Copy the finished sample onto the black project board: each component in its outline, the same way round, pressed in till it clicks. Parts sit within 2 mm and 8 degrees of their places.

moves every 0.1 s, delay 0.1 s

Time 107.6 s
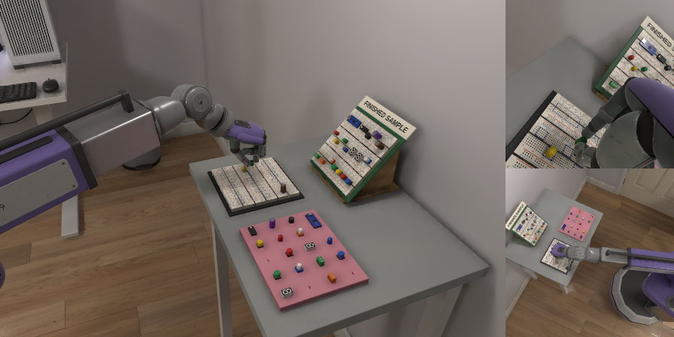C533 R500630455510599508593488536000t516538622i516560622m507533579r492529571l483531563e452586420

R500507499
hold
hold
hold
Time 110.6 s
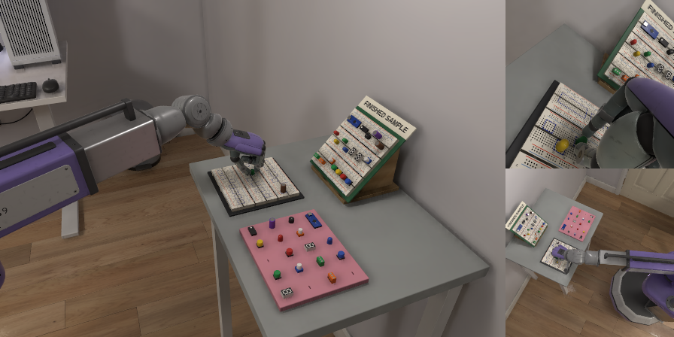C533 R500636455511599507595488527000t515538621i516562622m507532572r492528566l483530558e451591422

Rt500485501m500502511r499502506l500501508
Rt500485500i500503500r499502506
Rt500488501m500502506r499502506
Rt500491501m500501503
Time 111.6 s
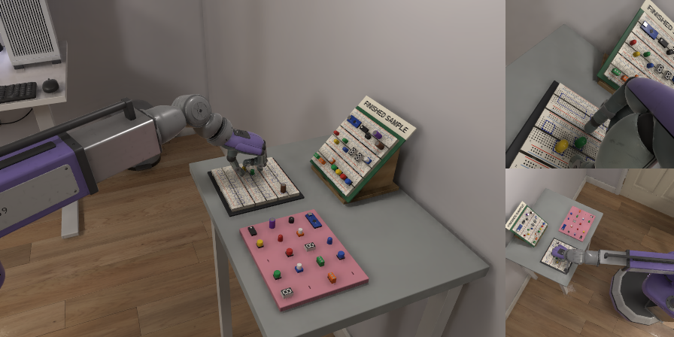C533 R501636455510599507595488527014t516524621i515569623m507536587r491531578l483532568e452591422

R501481496t499500501
R505473491500499500500t500505499
R512475480499499501500t500505499
R521483467498498502500
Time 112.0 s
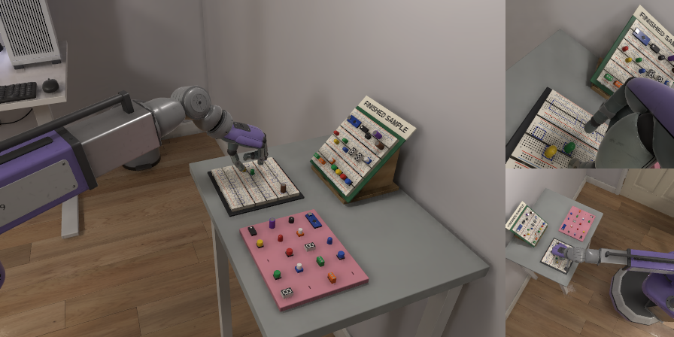C533 R501629453510599507595488528015t515522623i515569623m507536587r491532579l482533570e452585421

R528492457498498502500t500502500
R531497451499498502500
R531499451499498502500
R532499450498498502500
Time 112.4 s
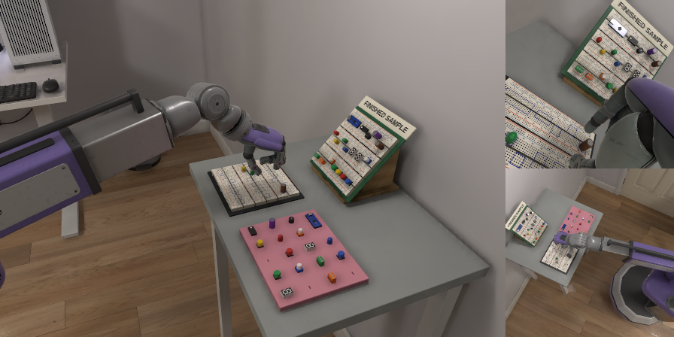C533 R511625438507600505595491531012t515526622i515569623m507536587r491532579l482533570e462581409

R532498450498498502500
R532498449498499502500
R531499450498499502500
R531499451498498502500
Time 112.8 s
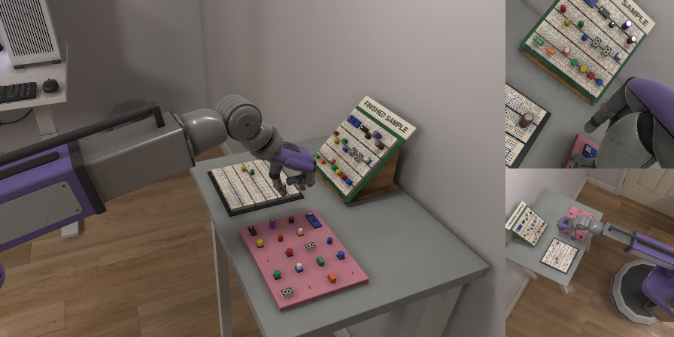C533 R525625418504600503594495533011t515526622i515569623m507536587r491532579l482533570e475580393

R528501456498498502500
R524503461
R518508471499499501500
R511514481
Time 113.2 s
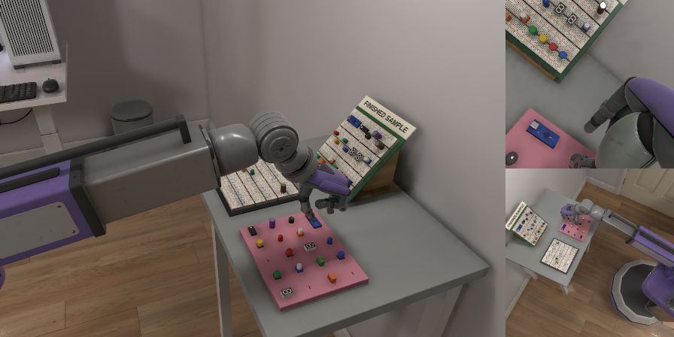C533 R536626401501600501593499536011t515526622i515569623m507536587r491532579l482533570e488579379

R505515490
R501512496
R500506498
R499502499
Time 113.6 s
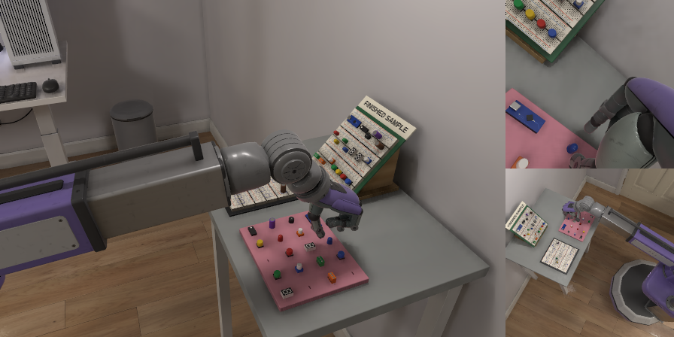C533 R540632396500600500593499536011t515526622i515569623m507536587r491532579l482533570e491584375

hold
hold
hold
R499502499500500501500
R499506499
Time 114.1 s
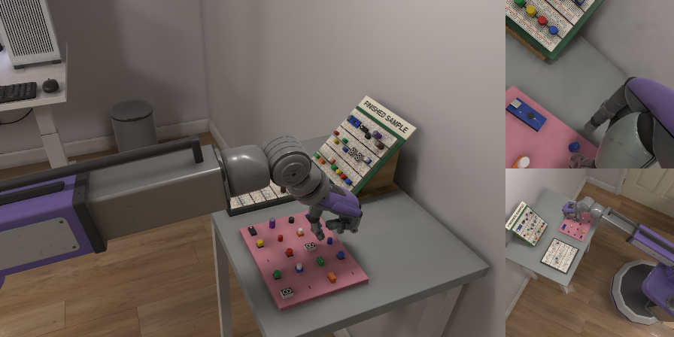C533 R540632396501600500593499536011t515526622i515569623m507536587r491532579l482533570e491585375

R500508499
R499507500
R499505500
hold
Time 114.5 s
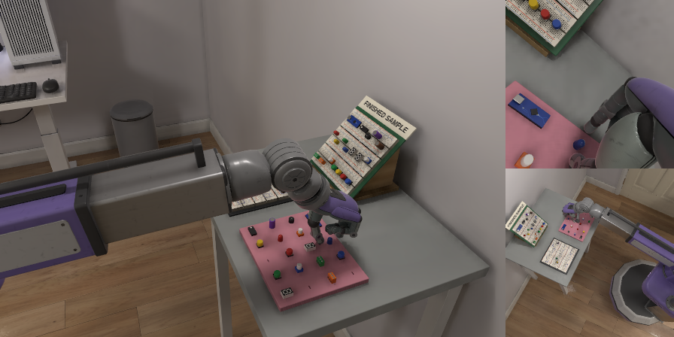C533 R540636396499600500593500536011t515526622i515569623m507536587r491532579l482533570e491587375

hold
Rt500502500i500501500
Rt500506500i500498500
Rt500505500i500494500
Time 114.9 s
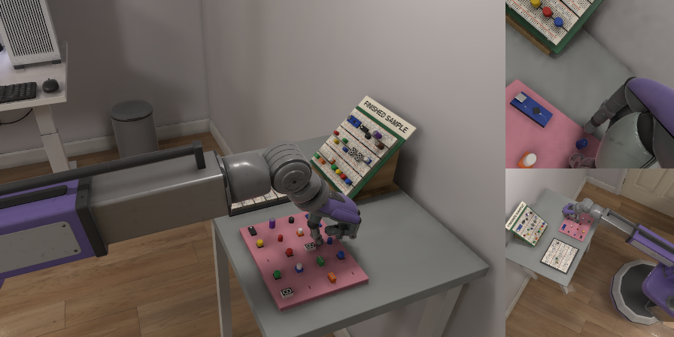C533 R540636396500600500593500536010t515527622i515569623m507536587r491532579l482533570e491588375

Rt500505500i501491499
Rt500505500i501492499
Ri500499500
Rt500503500i500499500
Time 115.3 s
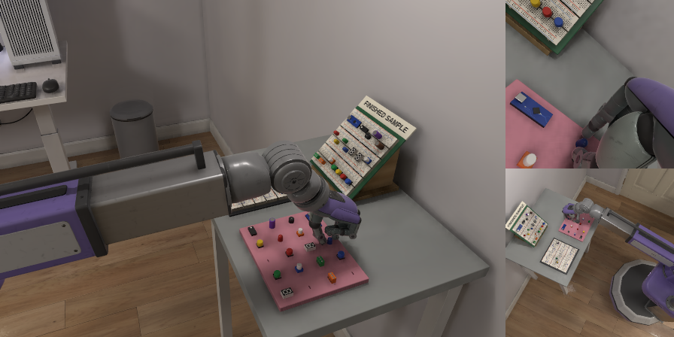C533 R540636396500600500593500536000t515534622i516560622m507536587r491532579l482533570e491588375

Rt500501499i500498500
Rt500506497i501492498m500500498r500499497l500499499
Rt500501500i500499500m499500500r500500499l500500501
Rt500504499i500496499m500500499r500499498l500499500
Rt501509497i501492498m500499496r500499496l501500497
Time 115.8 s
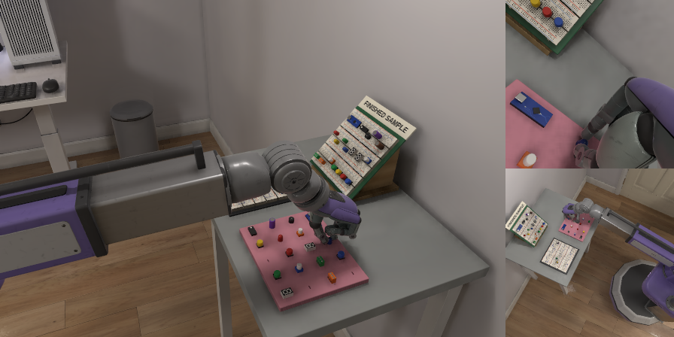C533 R540636396500600500593500536000t515537621i516558621m506536586r491531578l482532569e491588375

Rt501511496i502489497m500498496l501499496
Rt501508497i501493498m500498496r500499496l502499496
Rt501507498i501495498m500498496r500499496l501499496
Rt500505499i500497499m500499496r500499496
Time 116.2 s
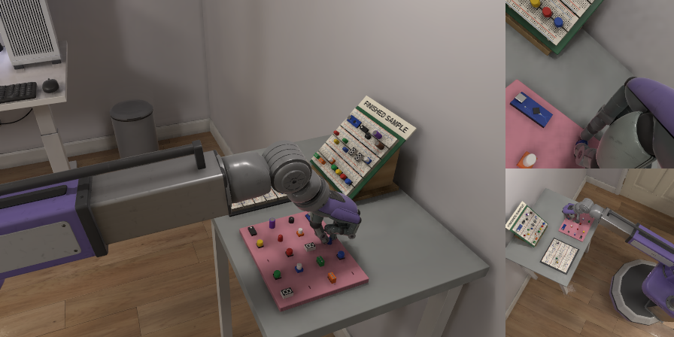C533 R540636396500600500593500536000t515538621i517556621m506534582r492530574l483531566e491588375

Rt500504499i500497499m500499496r500499496
Rr500500497
R500498499t501504499m500500499l500501501
R500496499m500501501
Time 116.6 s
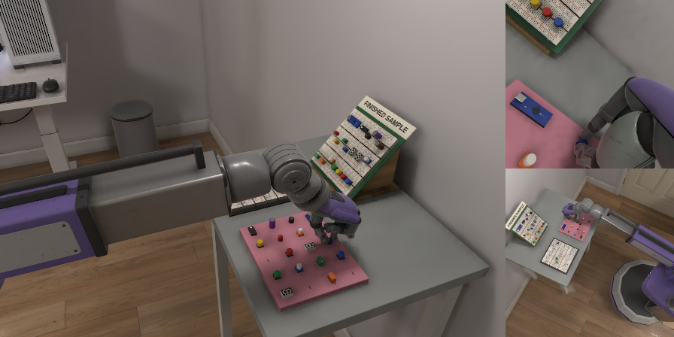C533 R540636396500600500593500536000t515538622i516558621m506533578r492529571l483530562e491588375

R499493499r500500499l500501502
R499491499
R499493499
R499496499
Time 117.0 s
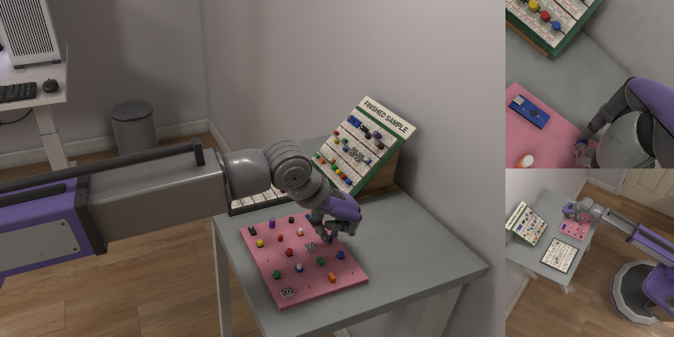C533 R540634396500600500593500536000t515538622i516558621m506534579r492530571l483531563e491586375

hold
Rm500500501r499500500l501500502
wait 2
R500496499
R500492499
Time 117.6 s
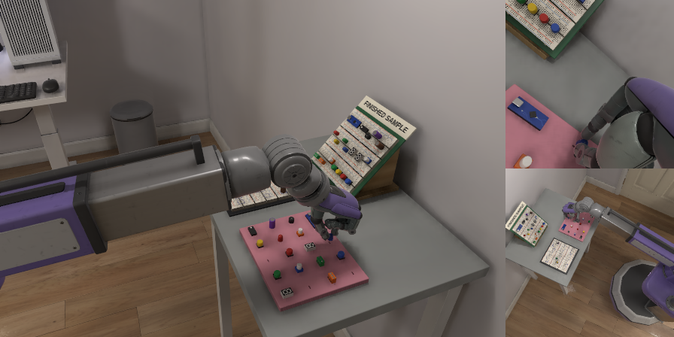C533 R540633396500600500593500536000t515538622i516558621m506534579r491530572l483531564e491585375

R499487499
R498483500
R497484503
R494488507499500500500
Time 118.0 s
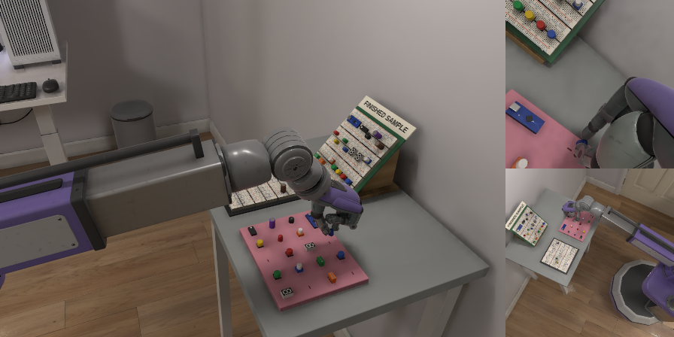C533 R540629396500600500593500536000t515538622i516558621m506534579r491530572l483531564e491582375

R489492513
R485493518
R481495524500500501500
R477497530
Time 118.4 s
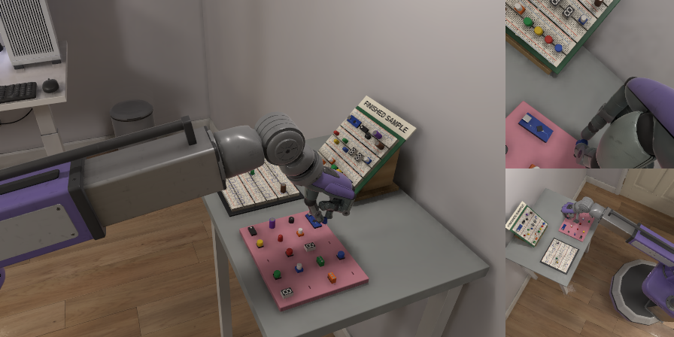C533 R536626401500600499593501536000t515538622i516558621m506534579r491530572l483531564e488579379

R473498536500500501500
R469499541500500501500
R466499544500500502500
R465499546
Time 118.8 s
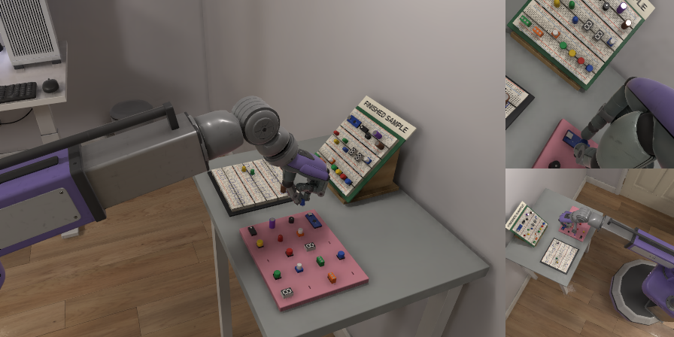C533 R525625415498600499593502536000t515538622i516558621m506534579r491530572l483531564e479578391

R465499546
R466499544500500501500
R469500541500500502500
R474500535
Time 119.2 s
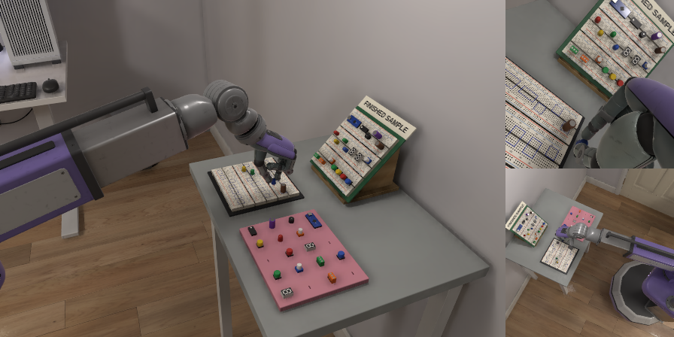C533 R511625433497600498593504536000t515538622i516558621m506534579r491530572l483531564e467578407

R479501528500499501500
R482502522500499501500
R486505517
R490507512
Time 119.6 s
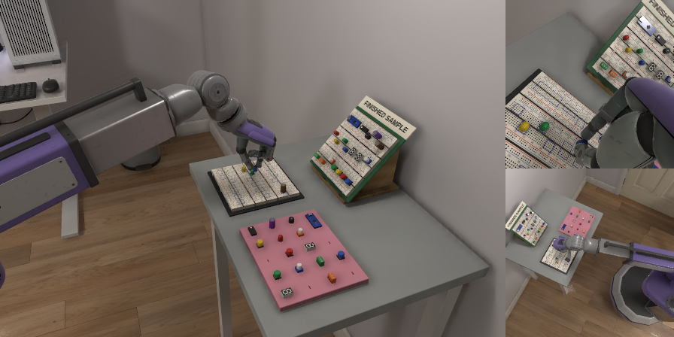C533 R502626446495600498593505536000t515538622i516558621m506534579r491530572l483531564e460578417

R495511506
R498513502
R500512500
R500508499
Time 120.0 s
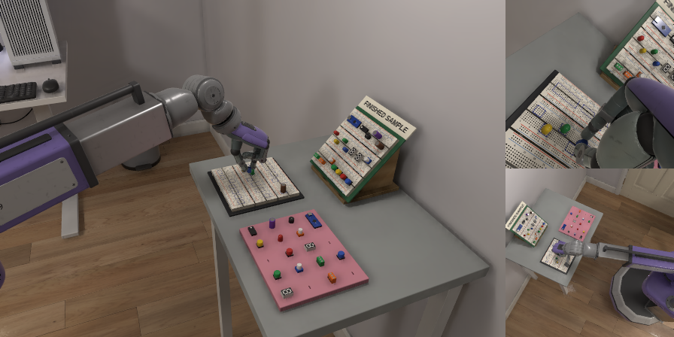C533 R499631449495600498593506537000t515538622i516558621m506534579r491530572l483531564e458582420

hold
R499500499
R499499499
hold
hold
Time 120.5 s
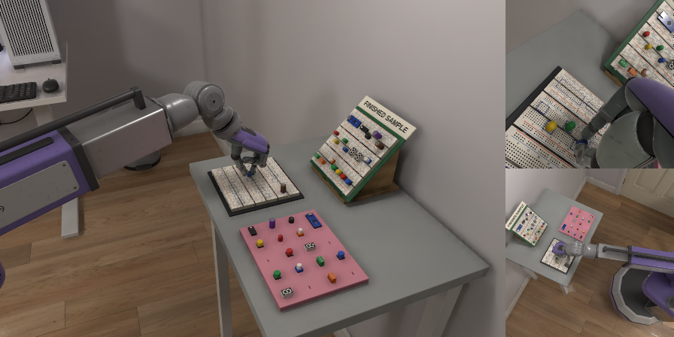C533 R499633449495600498593506537000t515538622i516558621m506534579r491530572l483531564e458584420

R500501499500502500500
R500502499500503500500
R500503499
R499503499
hold
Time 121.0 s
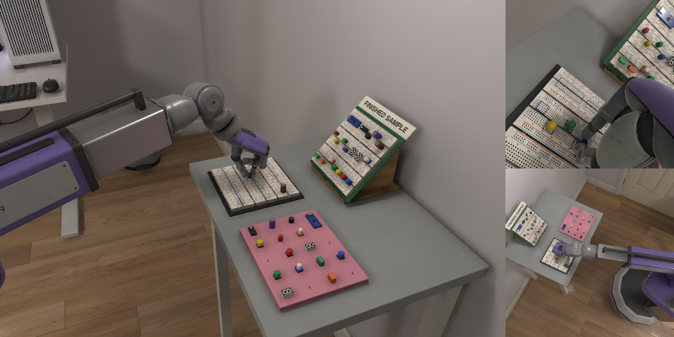C533 R499634449495600498594506534000t515538622i516558621m506534579r491530572l483531564e458585421

hold
hold
R500501499t502508497i501493498m500500499r500500498l501500500
R500502499t502509497i501492498m500499496r500499496l501500498
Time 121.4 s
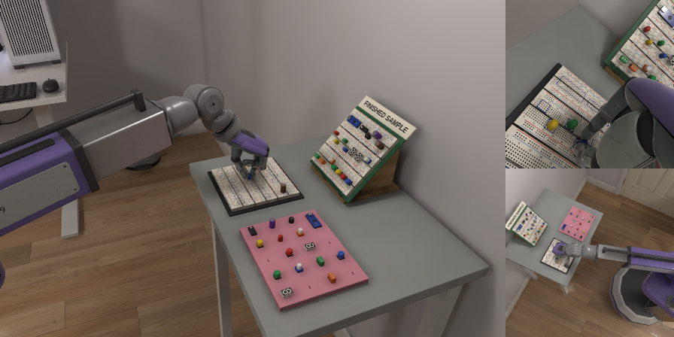C533 R499635449495600498594506534000t515538622i516558621m506534579r491530572l483531564e458585421

R500503499l501500496
R499502499t501509497m500499496r500499496
R499502499m501499496r500499496l501500497
Rm501499496r500500496l501500497
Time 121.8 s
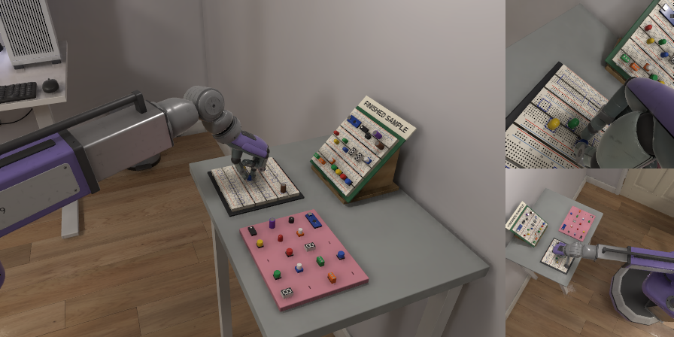C533 R499636449495600498594506534000t516539622i516557621m506533575r492529569l483531560e458586421

hold
Rm500500497r500500497
hold
R500500499t501504498i501496499m500500499r500500499
R500499499t501500500i500499500m500500502r500500501l500500501
Rt500499500i500501500m500500502
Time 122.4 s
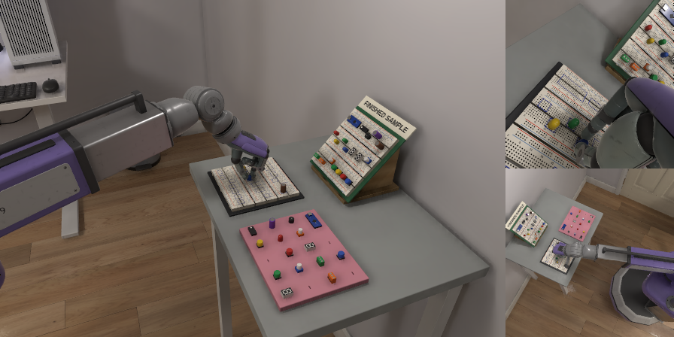C533 R499636449495600498594506534000t515538622i517558621m507532570r492528565l483531557e458586421

R499499499
Rt500499500i500501500
Ri500501500
R500495499t500495500i499505501m500500501
R500488499t500492500i499510501m500501507r500502505l500501504
R501481496t500491500i499510501m499502509r500501506l500500508
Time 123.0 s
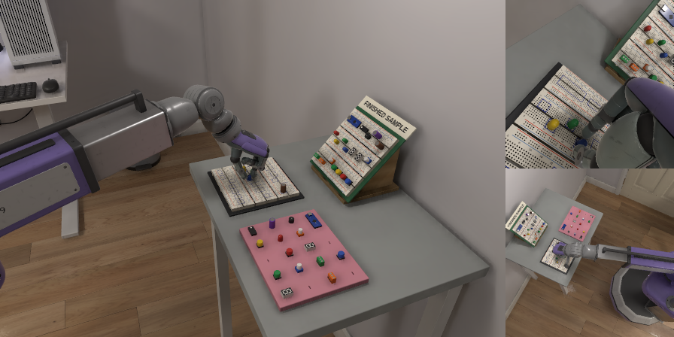C533 R499635449495600498594506534000t515534622i516562622m507532573r492528566l483531558e458586421

R502476491i499505500m499503507r500501504l500500505
R505477480m499502505r499501503l500501507
R510484466500500499500m500501503r499501503l500501506
R514492454m500501503l500501506
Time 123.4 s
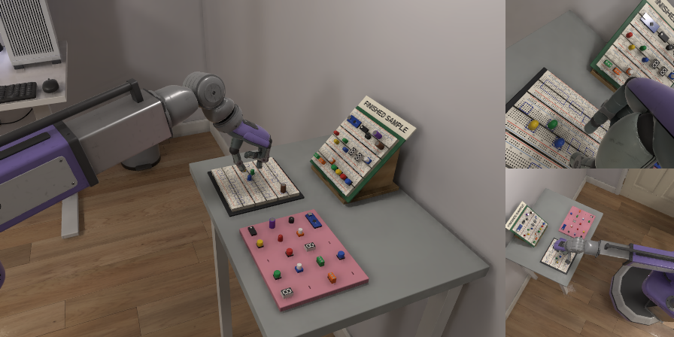C533 R501626444495600498594505534010t515527622i515568623m506535582r492530573l482531566e459579418

R515497450500499499500m500501503r500501503
R515498448500499499500r500501502
R515499448m500500502l500501502
R516499447500500499500
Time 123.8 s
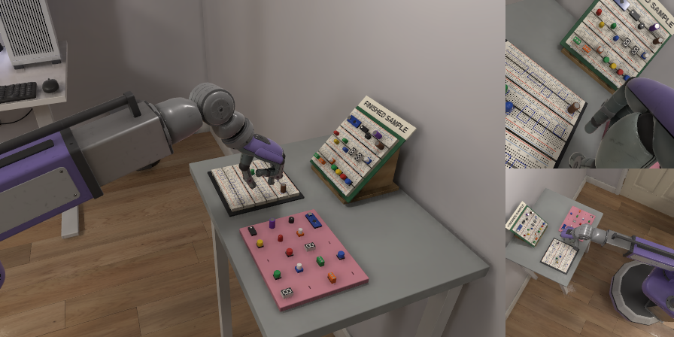C533 R507625424496600498594504535011t515527622i515569623m506536585r491532578l482532570e463578401

R516499448500500498500m500500501
R516499448
R515499449500500499500
R515499449500500499500
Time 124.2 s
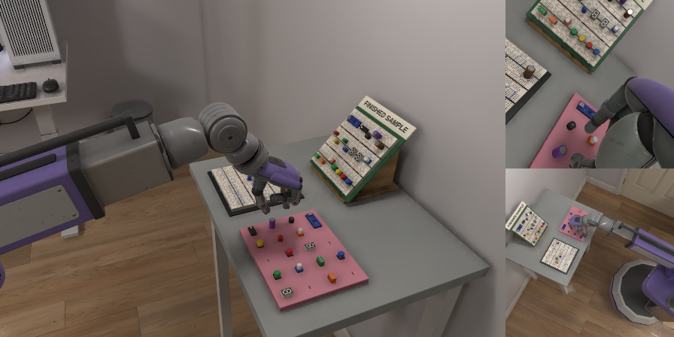C533 R515625404498600499593502535011t515527622i515569623m506536586r491532578l482532570e467578383

R514499450
R513501454500500499500
R512504460
R509509469500500499500
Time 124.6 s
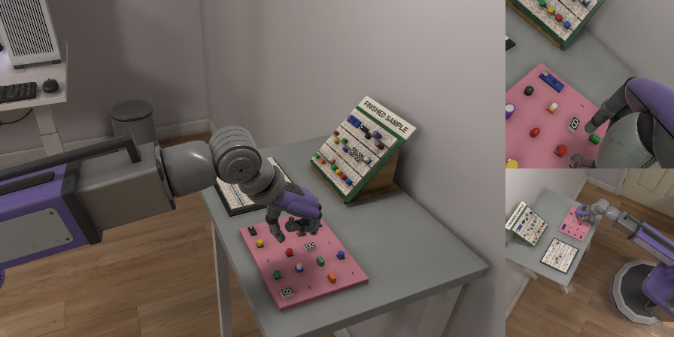C533 R521626385499600500593501536011t515527622i515569623m506536586r491532578l482532570e472579367

R505514481
R502514490
R501511496
R500506499
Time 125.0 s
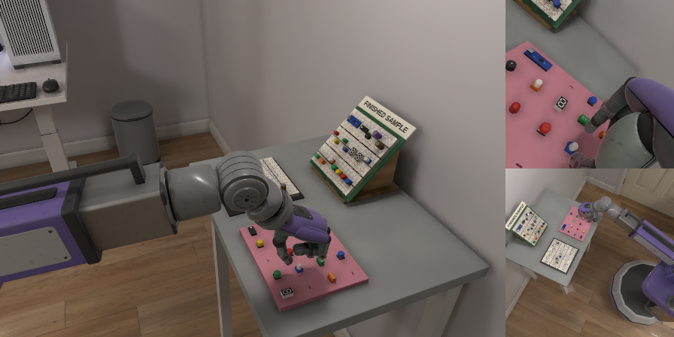C533 R523631378499600500593501536011t515527622i515569623m506536586r491532578l482532570e474583360

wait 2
R499499499
hold
R499500499
R499503500
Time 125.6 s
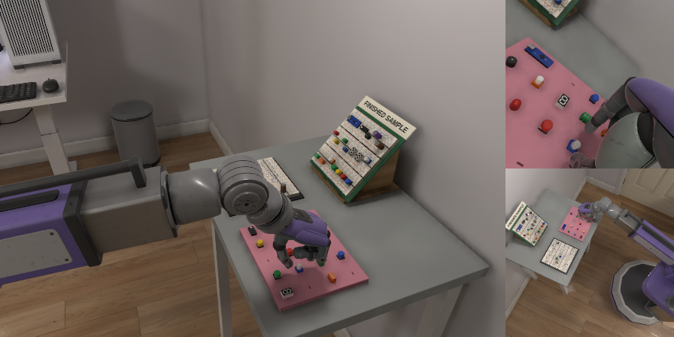C533 R523632378500600499593501536011t515527622i515569623m506536586r491532578l482532570e474585359

R499506500501499499500
R500507499
R500507499
R499505499
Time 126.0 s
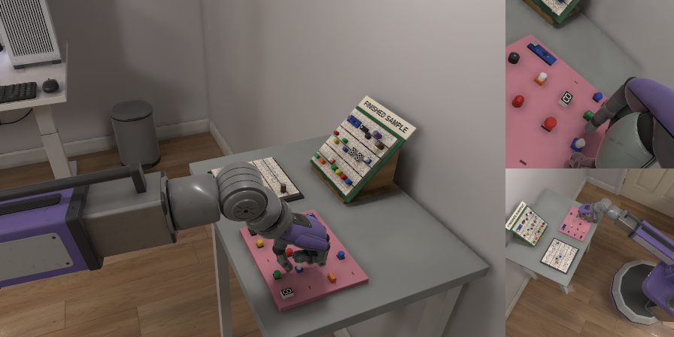C533 R523635378500600500593500536011t515527622i515569623m506536586r491532578l482532570e474587359

hold
R499500499
Rt500501500i500502500
Rt500505500i500499500
Rt500508500i501495500
Rt500509500i501492499
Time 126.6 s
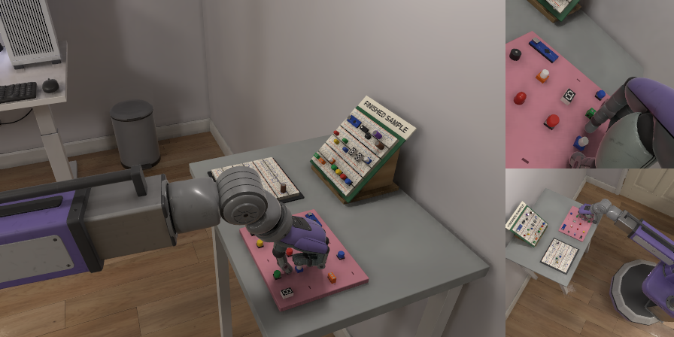C533 R523636378500600500593500537010t515528622i515569623m506536587r491532578l482532570e474588359

Rt500504500i501492499
Rt500503500i501494499
Rt500501499i500503501l501500500
Rt500499500i499508501
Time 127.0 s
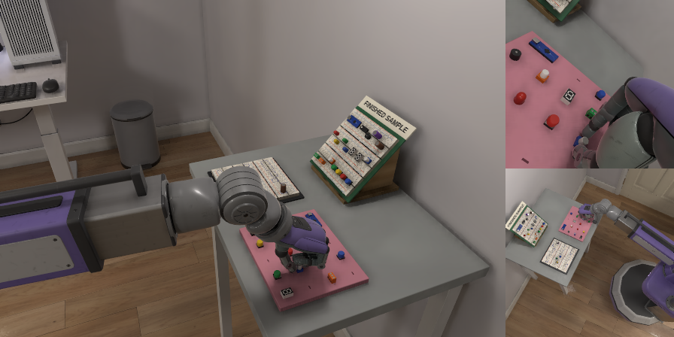C533 R523636378500600500593500537000t516536622i516560622m506536587r491532578l482532570e474588359

Rt499501500i499504500
Ri500497500
Ri500497499
Ri501495499
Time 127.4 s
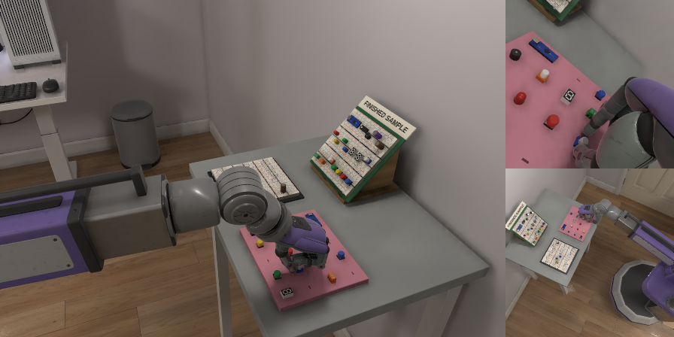C533 R523636378500600500593500537000t515536622i516564622m506536587r491532578l482532570e474588359

Rt501503499i500501500
Rt501508498i500497500m500499498r500499498l501500499
Rt500500501i499503501m500500501r500499500l500500501
Rt500497501i500499500m500500501
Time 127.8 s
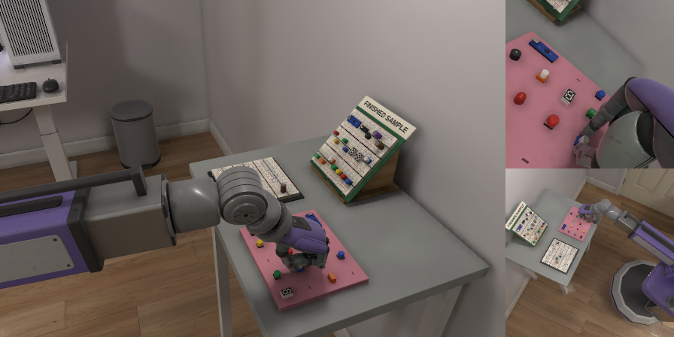C533 R523636378500600500593500537000t515539621i516562622m506536586r491532578l482532570e474588359

Rt500501499i500501500m500501500l500500501
Rt501508497i501493499m500499497r500499497l501500498
Rt501512495i501490497m500498496r500499496l502499496
Rt500498501i500501500m500500501r500501500l500501501
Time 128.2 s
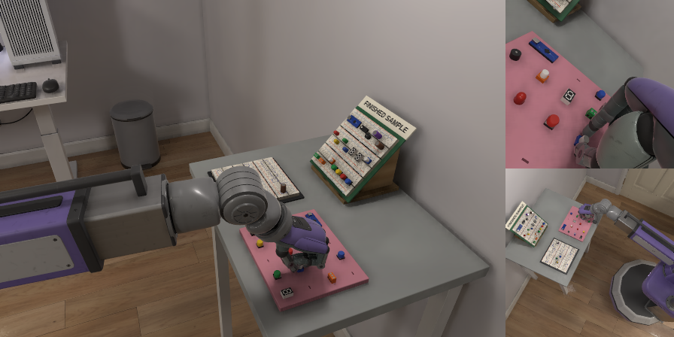C533 R523636378500600500593500537000t515539621i516561622m506536586r491531578l482532570e474588359

Rt500502499i500498499m500500501r500501500l500501502
Rt500507497i501493498m500499497r500500497l501500499
Rt501511496i502490498l502499496
Rt501510496m500498496r500499496
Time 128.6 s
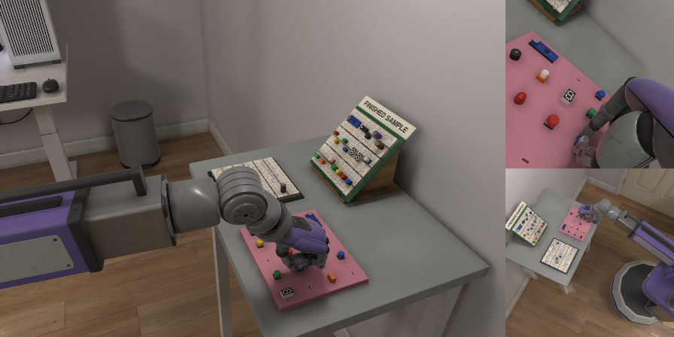C533 R523636378500600500593500537000t515539621i516560621m506536585r491531577l482532569e474588359

Ri501491498m500498496r500499496l502500496
Rt500506498i500494499m500498496r500499496l501500496
Rt500502500i499499500m500499496r500499496
Rm501499496r500499496l500500498
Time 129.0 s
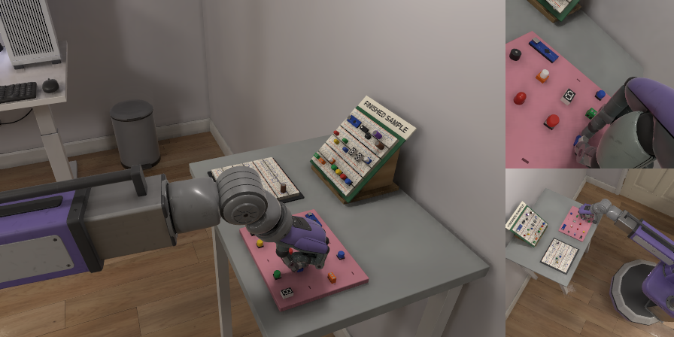C533 R523636378500600500593500537000t515540621i516559622m506534581r492530572l483531563e474588359

Rr500500497l500500501
Rt501506498i501497499
R500498500
R500495500
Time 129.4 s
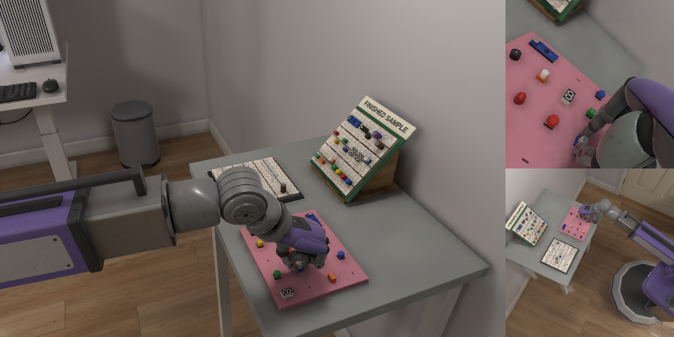C533 R523636378500600500593500537000t515539622i516560622m507533578r492529569l483531562e474588359

R499493499t500505499m500500501r499500500
R499492499
R499493499l501501502
hold
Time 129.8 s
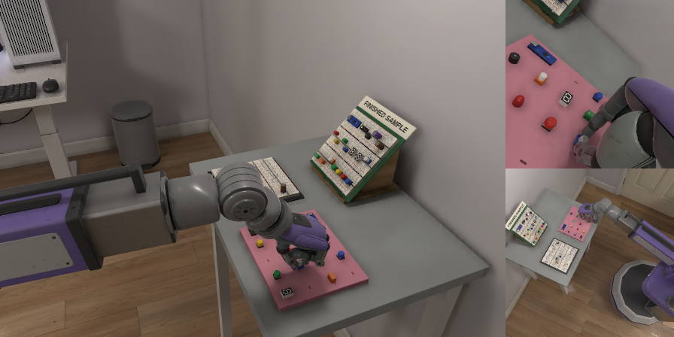C533 R523634378500600500593500537000t516540622i517560622m507533578r491530570l483531562e474586359

hold
Ri500497500r501500500
hold
hold
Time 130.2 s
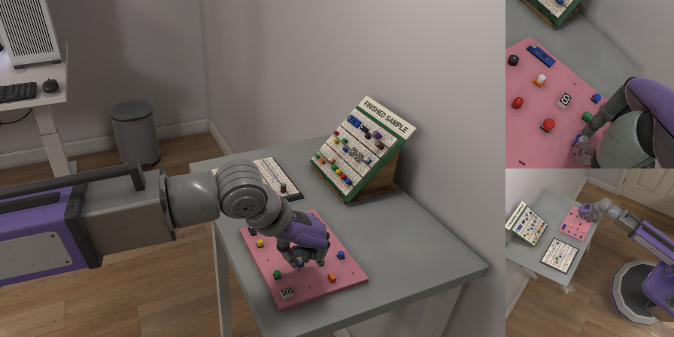C533 R523633378500600500593500537000t516540622i517561622m507534578r492530571l483531563e474586359

R500496499m500500501r499500500l500500502
R500492499
R500487499
R499484500r500500499
